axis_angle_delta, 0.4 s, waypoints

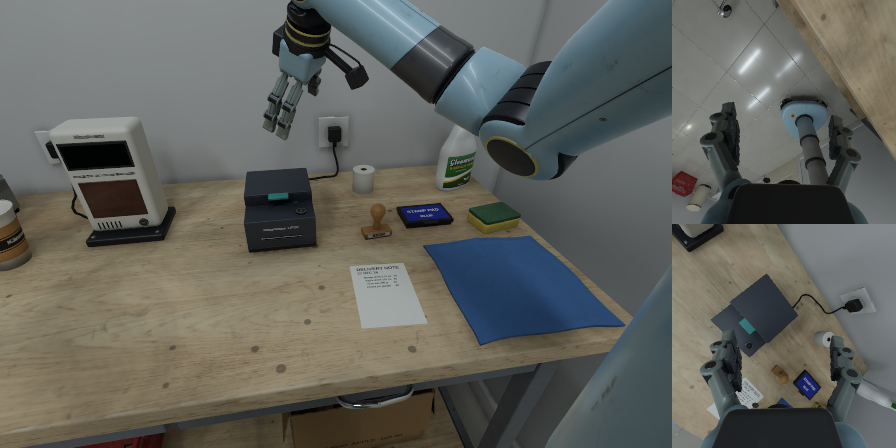R 547 -539 255, 45 -25 -86, 10 -94 33, 104. L 614 241 227, 0 0 -100, 0 -100 0, 104. Camera 123 -73 428, 48 -68 -55, -81 -58 0

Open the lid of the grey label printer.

right position: -0.1 3.6 -10.0; rotation: 0.36 0.00 -0.93 30.9
left position: -0.1 0.0 0.0; rotation: -0.70 0.61 -0.38 0.1
